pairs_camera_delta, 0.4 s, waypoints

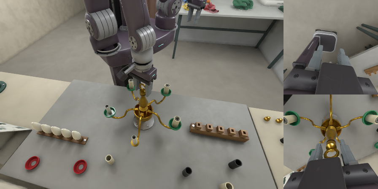R 5 -20 553, 2 64 77, 78 47 -41, 48. L 328 -479 844, 2 65 76, 55 63 -55, 42. Base. Camera 670, -3 -65 -76

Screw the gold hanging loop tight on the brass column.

R: position x=+1 y=+1 z=+0 rotation rx=-1.1 ry=-33.4 rz=-39.5 | L: position x=-1 y=+0 z=-1 rotation rx=+0.0 ry=+0.0 rz=+0.0 | base forward=+0 left=+0 turn_left=+0.1
